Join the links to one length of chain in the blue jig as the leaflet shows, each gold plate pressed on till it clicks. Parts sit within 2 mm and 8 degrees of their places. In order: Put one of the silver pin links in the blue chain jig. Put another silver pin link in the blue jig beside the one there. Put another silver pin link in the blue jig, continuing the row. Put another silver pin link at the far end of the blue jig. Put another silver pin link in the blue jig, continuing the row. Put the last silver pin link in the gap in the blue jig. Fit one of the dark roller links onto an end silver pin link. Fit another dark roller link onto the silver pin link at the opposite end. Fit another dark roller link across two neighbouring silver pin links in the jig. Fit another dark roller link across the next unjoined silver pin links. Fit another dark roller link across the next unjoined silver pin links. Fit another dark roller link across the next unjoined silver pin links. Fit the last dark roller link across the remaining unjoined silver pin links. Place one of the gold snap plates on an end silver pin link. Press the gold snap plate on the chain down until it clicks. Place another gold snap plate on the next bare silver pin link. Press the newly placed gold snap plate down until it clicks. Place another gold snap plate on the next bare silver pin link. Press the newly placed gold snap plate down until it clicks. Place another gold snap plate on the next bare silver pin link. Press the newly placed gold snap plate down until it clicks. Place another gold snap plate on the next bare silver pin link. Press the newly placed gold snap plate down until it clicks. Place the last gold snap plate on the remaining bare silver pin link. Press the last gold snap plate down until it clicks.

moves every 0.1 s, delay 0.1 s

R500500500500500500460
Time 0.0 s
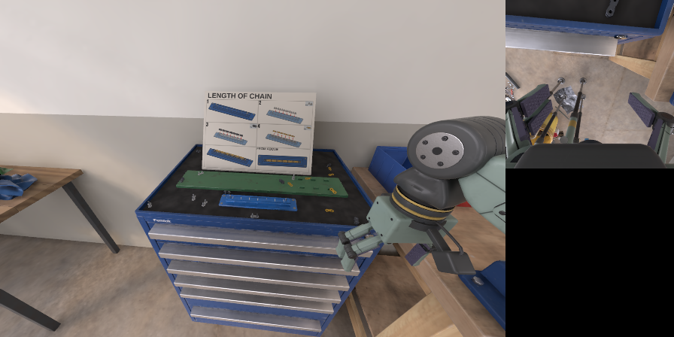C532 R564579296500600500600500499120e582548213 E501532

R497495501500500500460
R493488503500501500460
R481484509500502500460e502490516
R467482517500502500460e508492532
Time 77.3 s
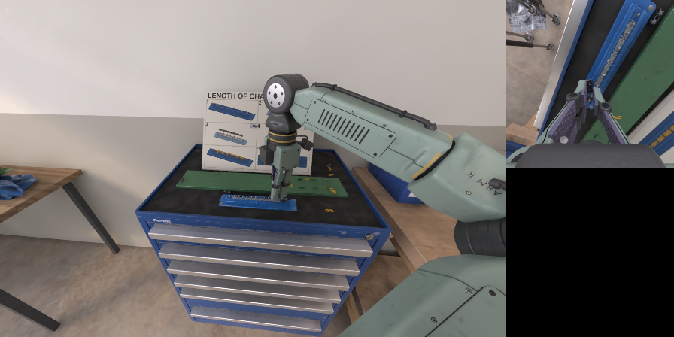C532 R517571340500600500469500595010e576535277 E501532

R453504510501521500500e480503538
R459504508500518501500e481505533
R469505506500514501500e485504524
R480506504500510501500e490505516
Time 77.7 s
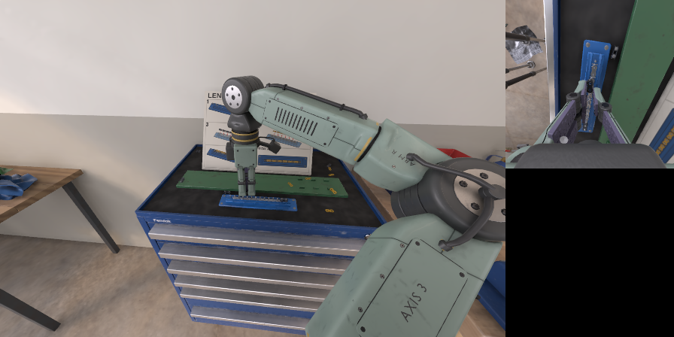C532 R497572344501600500499500600010e567536293 E501532

R489505502501506500500e496507511
R496503501e500509508
Re500507506
R500501500
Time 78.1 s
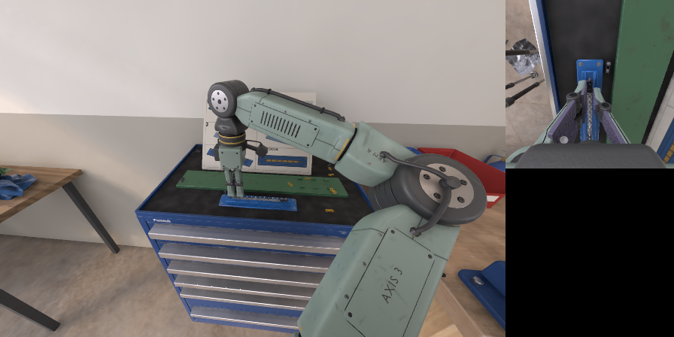C532 R491574345500600500509499600010e564538299 E501532

hold
hold
hold
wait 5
R500502500500499500500
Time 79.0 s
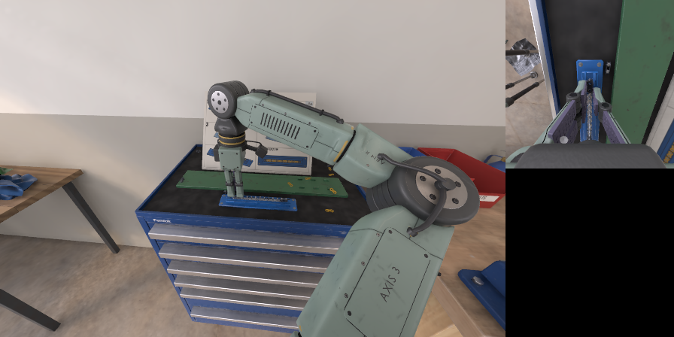C532 R491574345500600500509500600010e564539299 E501532

R500504500501498499500
R500506500501498499500
R500507500501499500500
R500507500
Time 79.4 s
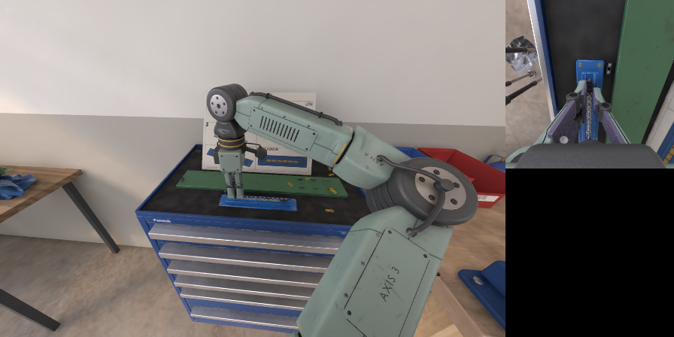C532 R491576345501600501506498600010e564540299 E501532

R500505500
R500503500
hold
hold
hold
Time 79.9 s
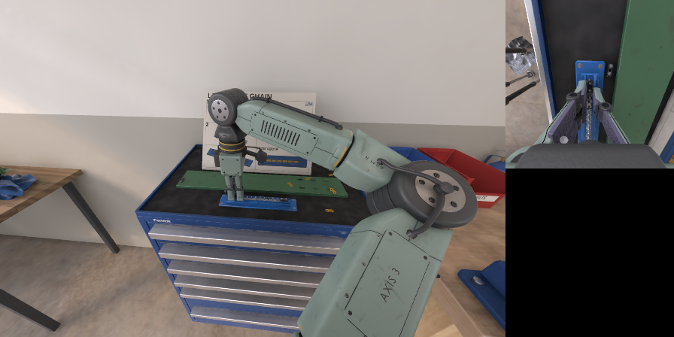C532 R491578345501600502506498600010e565541299 E501532

R500501500500500500510
R500501500500500500509
hold
hold
hold
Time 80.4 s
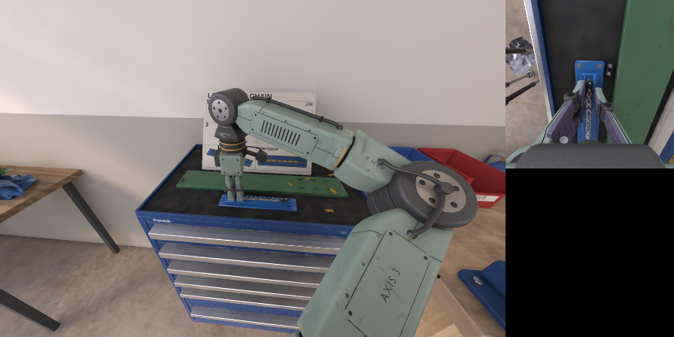C532 R491578346500600502507498600018e565541299 E501532

hold
R500499499
R500495499
R496489502500503500500
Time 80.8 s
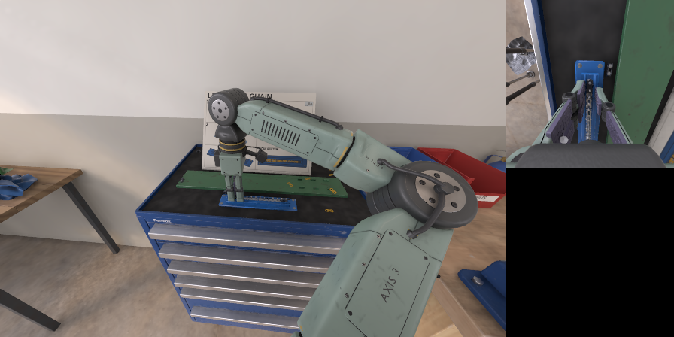C532 R491578345501600502506498600018e565541299 E501532

R489484505500509500500e486484503
R480486509500518500500e479481508
R471490514500526500500e472490520
R466494517500530500500e469501528
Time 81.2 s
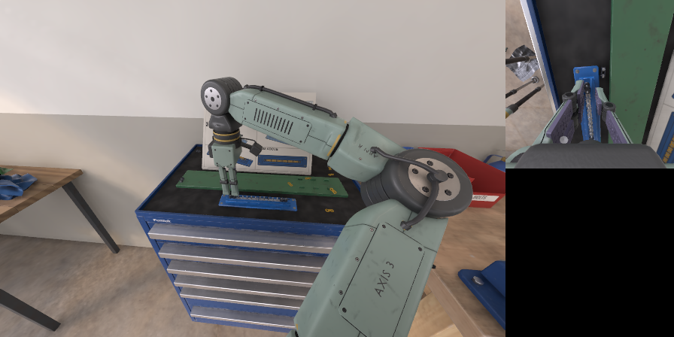C532 R486572347501600502521498598019e560536301 E501532

R464497517499532500500e468502527
R464499516500533500500e467496521
R464500516501533501500e468500521
R465501517501532501500e468501518
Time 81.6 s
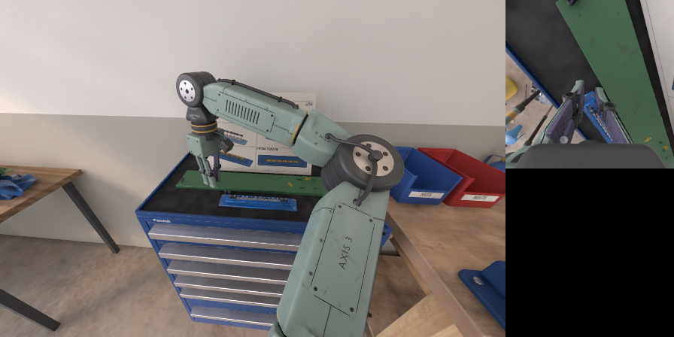C532 R471571354502600500562499578019e546535312 E501532

R465502517500531501500e467503518
R464502516500532501500e465505518
R464504516501533500500
R466506516501531500500
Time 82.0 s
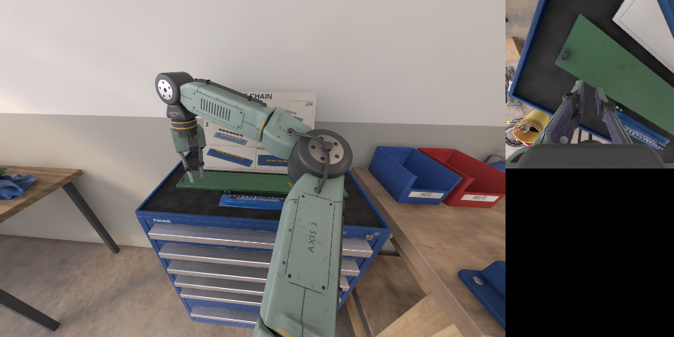C532 R456571361501600499591500541019e531537320 E501532

R471507514501526501500
R478508511501520501500
R486508507501513501500
R493507503501507500500
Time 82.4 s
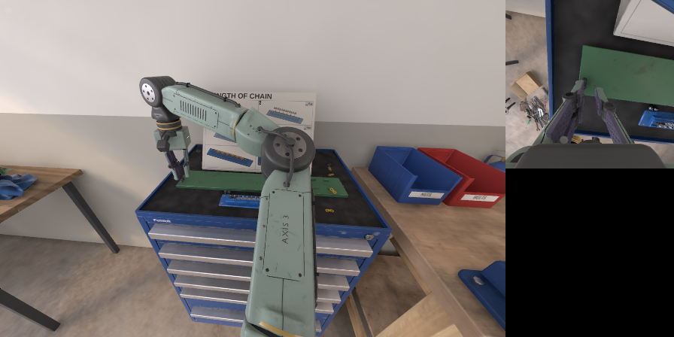C532 R443574367500600499600500503019e518537324 E501532

R497505501
hold
R500501500500500501500
hold
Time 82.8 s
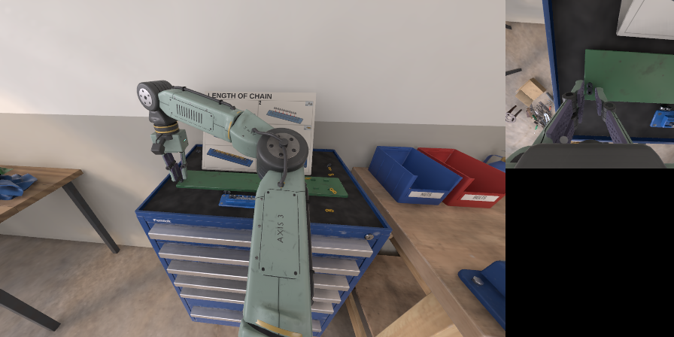C532 R441576368501600500600499497019e517538324 E501532

hold
hold
R500502501
R500504502
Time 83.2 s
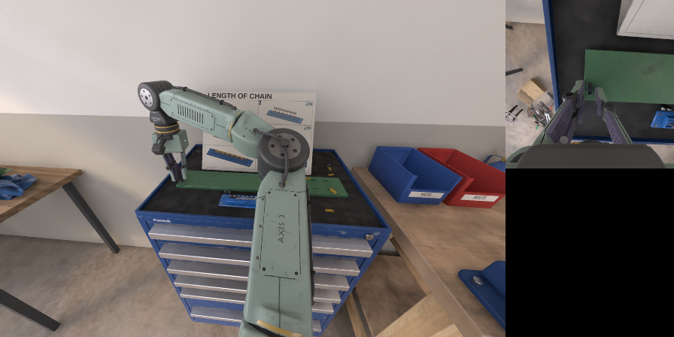C532 R441576368500600500600500496019e517538324 E501532

R500506501
R500505500500501500500e501499499
R501504500
R500503500
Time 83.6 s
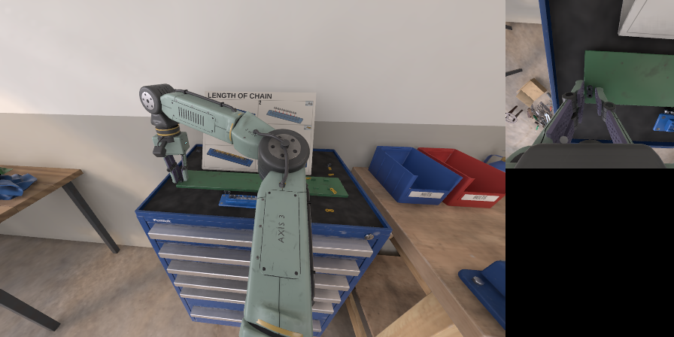C532 R441578369500600500600500496019e517538325 E501532

hold
hold
hold
R500500500500500500482
hold
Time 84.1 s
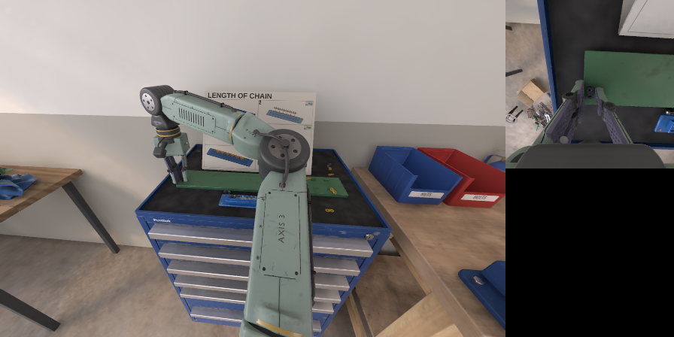C532 R441579369500600500600500496019e518538325 E501532

hold
hold
hold
hold
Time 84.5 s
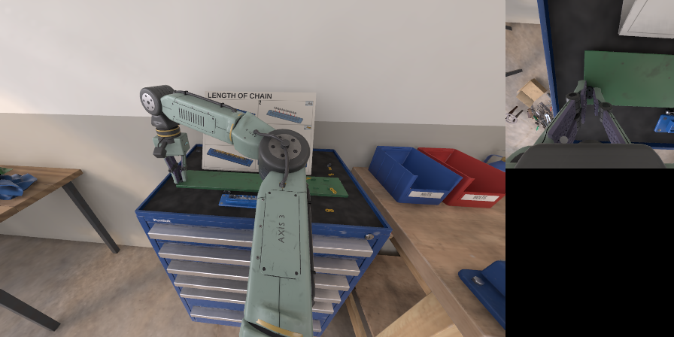C532 R441579369500600500600500496011e518538325 E501532

hold
hold
R500499500
R501495500
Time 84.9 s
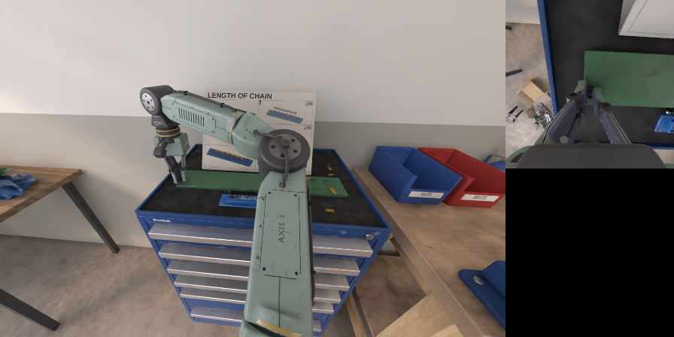C532 R441579369500600500600500496010e518538325 E501532

R504490499500497500500
R521485493500488500500
R539484487500478500500e536495489
R550487484500473500500e546498485
